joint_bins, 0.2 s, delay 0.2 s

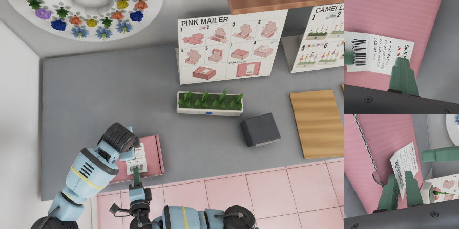R joints 69 -11 -85 81 -18 -88 -6, 501 158 98, 89 4 -46, 46 0 89, 14. L joints 94 24 -72 72 71 -93 -46, 594 167 116, 0 0 -100, 100 0 0, 0. Torso joints 437. Base. Camera 451 35 1015, 27 -4 -96, -14 -99 0

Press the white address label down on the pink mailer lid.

128 128 128 127 128 129 128 33 126 127 127 124 127 131 126 0 128 128 128 128
